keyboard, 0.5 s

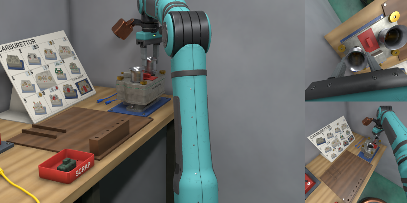R -11 379 1739, 0 100 0, -66 0 -75, 56. Camera 539, 0 30 95, 100 0 0

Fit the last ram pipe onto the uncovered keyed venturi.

> a2 f5 q6 x10
